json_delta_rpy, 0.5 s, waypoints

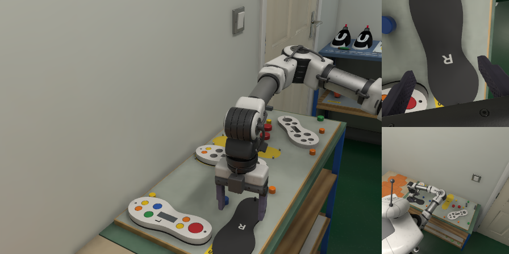R 423 406 74, 0 0 -100, -85 -53 0, 87. Base. Camera -97 833 623, 78 -45 -44, -53 -85 -5

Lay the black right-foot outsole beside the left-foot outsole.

{"arm": {"position": {"x": -1.1, "y": 1.0, "z": -41.1}, "rotation": {"roll": 0.4, "pitch": 0.3, "yaw": 0.0}}, "base": {"forward": -0.1, "left": -0.2, "turn_left": 0.0}}
